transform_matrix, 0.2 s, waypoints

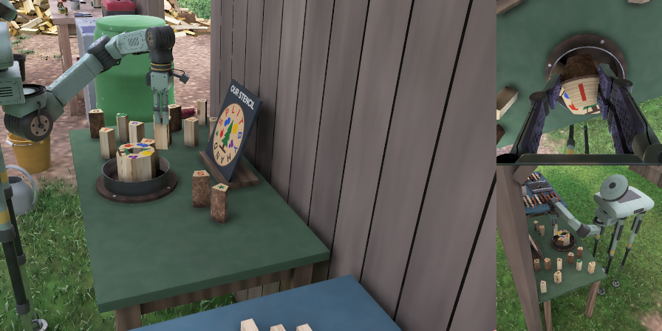R 619 -180 241, 0 0 -100, -46 -89 0, 43. Base. Camera 232 -1570 775, 40 80 -44, 90 -43 4
matrix: 0.889 -0.459 -0.002 0.619 -0.459 -0.889 -0.003 -0.180 0.000 0.003 -1.000 0.241; gripper: 0.043
base: 0.000 0.000 0.000

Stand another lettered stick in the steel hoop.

matrix: 0.884 -0.468 -0.001 0.616 -0.468 -0.884 -0.006 -0.180 0.002 0.005 -1.000 0.161; gripper: 0.037
